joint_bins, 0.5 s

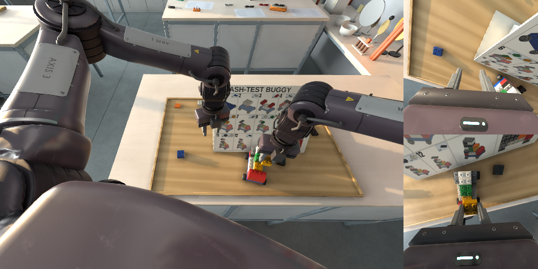R joints 100 26 -111 104 -71 5 154, 446 -85 151, 0 0 -100, 21 -98 0, 31. L joints 105 34 -116 103 -70 8 19, 471 144 165, 0 0 -100, 65 -76 1, 42. Torso joints 884. Base. Head 24 56. Camera 122 30 683, 51 23 -83, 40 -92 0

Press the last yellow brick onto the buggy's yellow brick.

121 120 127 123 132 123 140 45 130 144 126 133 127 127 128 96 128 128 128 128 128 128
